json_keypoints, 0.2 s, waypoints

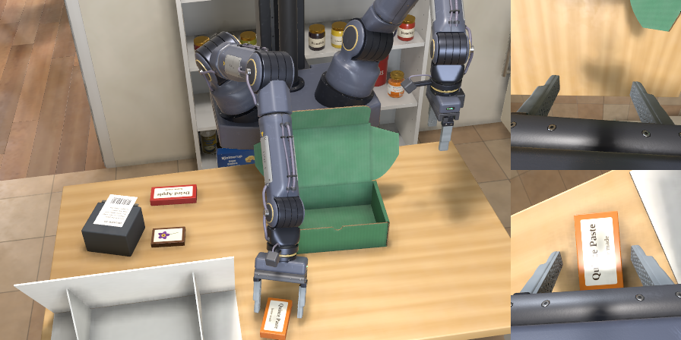R 694 -174 31, 44 -17 -88, -35 -94 0, 86. L 439 265 260, 0 0 -100, -99 10 0, 88. Base. Camera 1670 -325 1218, -78 10 -62, 16 99 -5
{"right": {"points": [641.4, -153.5, 136.8, 712.5, -124.4, 30.5, 675.2, -223.2, 31.0]}, "left": {"points": [439.1, 265.1, 380.0, 385.2, 270.5, 260.0, 492.9, 259.1, 260.0]}, "base": [0.0, 0.0, 0.000]}

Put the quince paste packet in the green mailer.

{"right": {"points": [647.4, -156.4, 124.8, 718.1, -126.8, 18.5, 681.8, -225.9, 19.1]}, "left": {"points": [438.9, 264.8, 380.0, 385.2, 270.1, 259.9, 492.9, 258.8, 260.1]}, "base": [0.6, -0.2, 0.000]}
